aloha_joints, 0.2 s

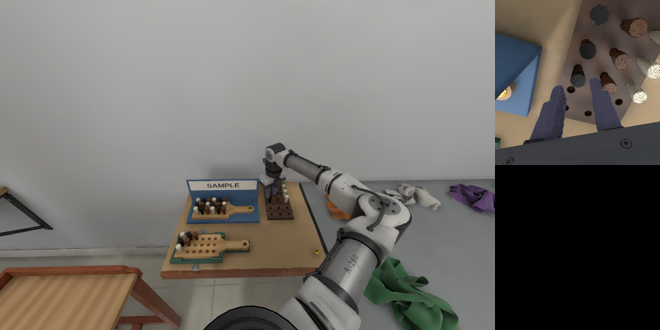R joints 53 93 -96 90 93 -84 3, 792 -82 81, 0 0 -100, 55 -83 0, 28. Torso joints 641. Base. Camera 257 4 647, 80 3 -60, 4 -100 0
[0.928, 1.631, -1.673, 1.573, 1.629, -1.470, 0.052, 0.25, 0.641, 0.000, 0.000, 0.000]

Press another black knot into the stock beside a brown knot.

[0.928, 1.633, -1.674, 1.575, 1.626, -1.467, 0.053, 0.25, 0.639, 0.000, 0.000, 0.000]
